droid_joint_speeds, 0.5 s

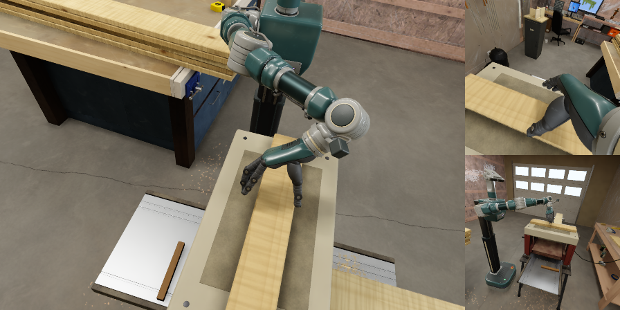R joints 106 -13 -100 37 -112 109 -38, 693 49 455, 42 -3 -90, -6 -100 0, 96, tips 15 -12 123, 21 104 125, 4 106 125, -13 107 122, -28 104 102. Torso joints 803. Camera 1073 9 1003, -65 -9 -75, -21 98 6

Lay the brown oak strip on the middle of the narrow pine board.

[0.03, 0.24, 0.05, 0.29, 0.07, 0.12, 0.23, 0.25, 0.000, 0.038, 0.003, 0.000, -0.027, 0.002, 0.000, -0.028, 0.000, 0.000, -0.030, 0.000, 0.000, -0.022, 0.010, 0.000]
